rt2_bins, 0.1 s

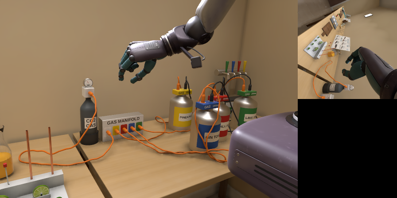R 492 185 1147, 59 20 -78, 2 97 26, 11, tips 15 28 124, 15 65 125, 6 43 74, -10 41 66, -21 39 60. Base. Camera -90 464 1253, 83 -50 -25, -51 -86 4

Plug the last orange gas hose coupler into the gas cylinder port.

0 128 128 128 128 128 128 226 128 128 128 128 128 128 128 128 128 128 128 128 128 128 128 128 128 128
